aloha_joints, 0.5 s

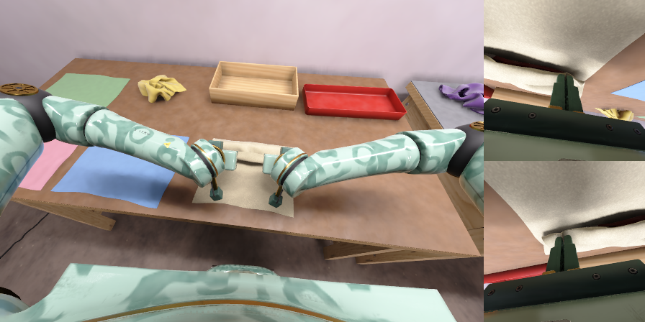R joints 84 29 -103 127 67 -115 145, 458 -96 34, 62 -5 -79, 7 100 0, 3. L joints 91 29 -109 126 61 -102 136, 468 84 35, 62 -4 -78, 6 100 0, 2. Torso joints 259. Base. Camera 169 4 480, 54 3 -84, 6 -100 0
[1.583, 0.508, -1.908, 2.208, 1.066, -1.773, 2.381, 0.02, 1.464, 0.510, -1.799, 2.221, 1.161, -2.011, 2.531, 0.02, 0.259, 0.000, 0.000, 0.000]

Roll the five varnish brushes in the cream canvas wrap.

[1.571, 0.506, -1.912, 2.200, 1.051, -1.768, 2.380, 0.22, 1.453, 0.509, -1.804, 2.214, 1.144, -2.003, 2.527, 0.21, 0.259, 0.000, 0.000, 0.000]
